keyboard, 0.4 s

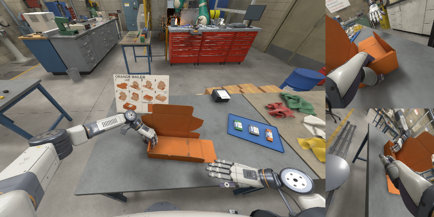R 297 584 113, -13 99 4, -93 -14 35, 30, tips 57 103 74, 27 143 96, 4 153 102, -18 145 98, -40 123 85. L -77 637 313, 11 94 -33, -97 17 18, 4, tips 15 -38 124, 22 -58 126, 5 -57 124, -12 -58 121, -28 -55 110. Base. Head -2 45. Camera 1459, 0 70 71, 100 0 0

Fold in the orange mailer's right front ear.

R> a45 f51 w8 q3 x1 thumb -1 0 0 L> s1 x4 thumb 0 2 1 ring 0 1 0 little 1 1 -1
